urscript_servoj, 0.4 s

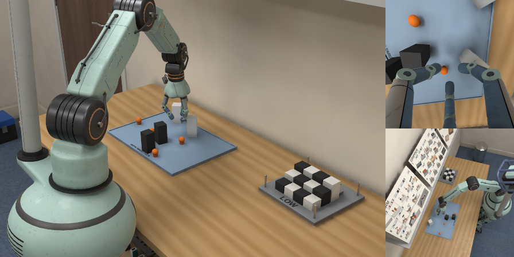R joints -31 48 80 -3 44 69, 520 311 108, 5 3 -100, 81 -59 2, 35, tips 0 -26 147, 22 13 146, -22 13 146. Torso joints 315. Base. Camera -468 -1102 897, 54 72 -44, 79 -61 -3
servoj([-0.5329, 0.8408, 1.4012, -0.0608, 0.7750, 1.1982])
rq_move(192)
set_thumb([0.000, -0.026, 0.147])
set_index([0.022, 0.013, 0.146])
set_middle([-0.022, 0.013, 0.146])
set_torso([0.315])
set_base([0.000, 0.000, 0.0000])

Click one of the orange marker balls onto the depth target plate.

servoj([-0.6860, 0.9566, 1.2156, -0.0775, 0.8411, 1.1684])
set_index([0.022, 0.013, 0.147])
